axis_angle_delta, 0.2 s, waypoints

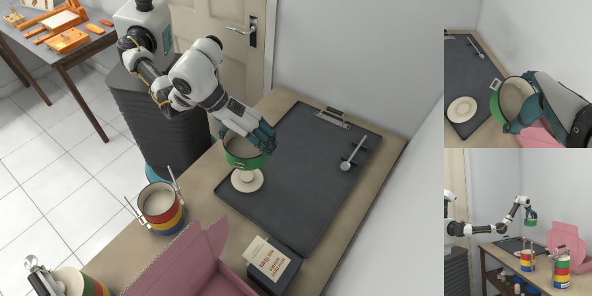R 564 -535 1128, 1 0 -100, 100 -3 1, 96, tips 15 -13 121, 22 115 118, 4 115 120, -12 113 118, -28 106 100. Base. Camera 674 -966 1649, -24 59 -77, 96 28 -9

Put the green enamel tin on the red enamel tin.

position: 0.7 -0.2 -0.4; rotation: -0.12 0.99 -0.05 0.4; thumb: -0.1 2.9 0.4; index: -0.1 -1.6 0.5; middle: 0.1 -1.0 0.2; ring: 0.1 -0.4 0.2; little: 0.0 0.0 0.0
base: -1.1 0.5 -2.3
